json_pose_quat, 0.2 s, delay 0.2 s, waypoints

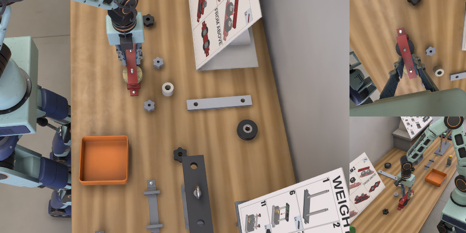R 374 105 56, 1 0 -100, 100 0 1, 27. Base. Camera 426 -569 1183, 5 39 -92, 100 -10 1
{"arm": {"position": [0.374, 0.105, 0.056], "rotation": [0.002, 0.708, 0.707, 0.005], "gripper": 0.027}, "base": [0.000, 0.000, 0.000]}

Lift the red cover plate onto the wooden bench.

{"arm": {"position": [0.374, 0.105, 0.086], "rotation": [0.005, 0.707, 0.707, -0.001], "gripper": 0.001}, "base": [0.000, 0.000, 0.001]}
